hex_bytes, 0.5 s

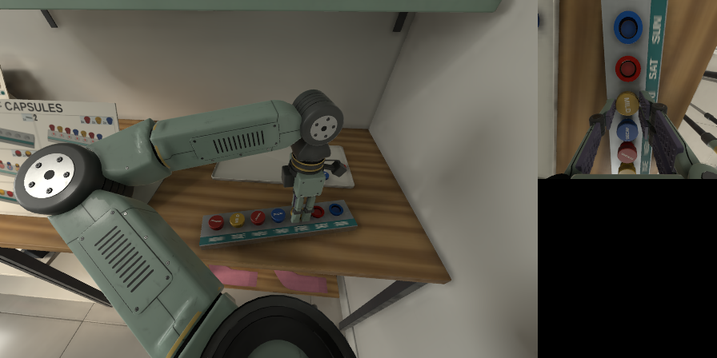R 75 393 294, 0 100 1, 14 1 -99, 35. Base. Head 6 45. Camera 1247, 0 70 71, 100 0 0

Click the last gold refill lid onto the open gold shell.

8038038AA800800800FFF800800800800800
